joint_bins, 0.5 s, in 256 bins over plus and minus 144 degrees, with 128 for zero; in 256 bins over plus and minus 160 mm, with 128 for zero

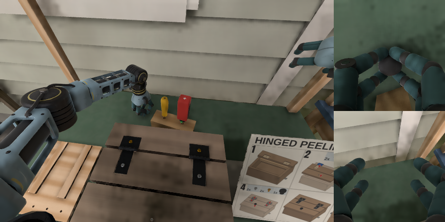R joints 69 68 -42 118 53 -89 140, 557 -342 362, 77 -18 -62, -22 -98 1, 65, tips 19 -41 131, 19 41 131, -19 41 131, -19 -41 131. L joints 77 24 -93 54 -95 76 -9, 596 195 16, 0 0 -100, 77 -64 1, 0, tips 20 7 128, 19 -9 129, -19 -9 129, -19 12 130. Torso joints 676. Base. Head 8 49. Camera 131 10 581, 65 9 -76, 14 -99 0

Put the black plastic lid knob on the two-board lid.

128 128 128 128 128 128 128 151 128 128 128 128 128 128 128 128 128 128 128 128 132 131 129 133 129 133 132 0 128 128 128 128 128 128 128 128 128 128 128 128 128 128 128 128 128 128
